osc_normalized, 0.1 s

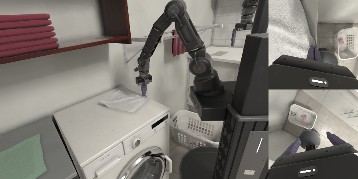R 434 -197 1144, 0 0 -100, 0 -100 0, 110. L 203 537 880, 9 7 -99, 54 -84 -1, 3. Camera -745 458 1377, 89 14 -43, 11 -99 -10

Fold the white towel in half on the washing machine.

[0.000, 0.000, 0.000, 0.000, 0.000, 0.000, -1.00, 0.000, 0.000, 0.025, 0.011, -0.006, 0.001, 0.99]
